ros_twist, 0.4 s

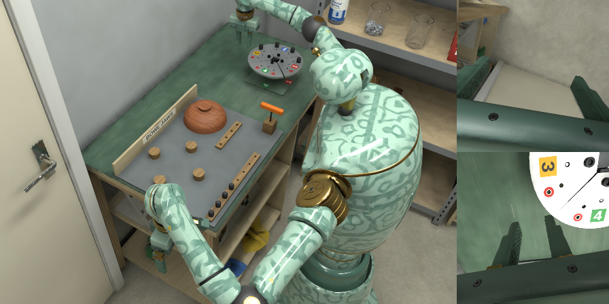R 566 -535 168, -2 0 -100, -100 6 2, 32. L 422 421 168, -1 0 -100, -1 100 0, 110. Base. Camera 98 924 1178, 23 -64 -74, -93 -36 2

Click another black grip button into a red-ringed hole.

right_twist: {linear: {x: 0.000, y: 0.001, z: 0.000}, angular: {x: 0.00, y: 0.00, z: 0.00}}
right_gripper: {position: 0.032}
left_twist: {linear: {x: 0.000, y: 0.001, z: 0.000}, angular: {x: 0.00, y: 0.00, z: 0.00}}
left_gripper: {position: 0.110}
cmd_vel: {linear: {x: 0.036, y: 0.128}, angular: {z: 0.081}}
